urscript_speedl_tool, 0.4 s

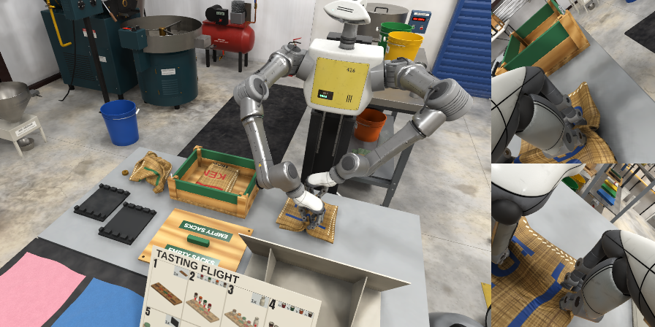R 254 870 820, 2 100 0, 96 -2 -30, 4, tips 16 34 135, 25 53 136, 6 57 137, -12 52 132. L 287 868 944, -2 100 0, 95 2 -30, 2, tips 16 -35 135, 25 -54 136, 7 -54 136, -12 -53 132. Base. Camera 918, 1 60 80, 100 -2 0

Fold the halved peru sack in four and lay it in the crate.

speedl(in_tool([0.007, -0.008, -0.119, 0.00, 0.00, 0.03]), a=5) # right
rq_move(255) # right
set_thumb([0.000, 0.000, 0.000]) # right
set_index([0.000, 0.000, 0.000]) # right
set_middle([0.000, 0.000, 0.000]) # right
set_ring([0.000, 0.000, 0.000]) # right
speedl(in_tool([0.009, -0.008, -0.117, -0.01, 0.01, 0.03]), a=5) # left
rq_move(255) # left
set_thumb([0.000, 0.000, 0.000]) # left
set_index([0.000, 0.000, 0.000]) # left
set_middle([0.000, 0.000, 0.000]) # left
set_ring([0.000, 0.000, 0.000]) # left
set_base([0.000, 0.000, 0.000])
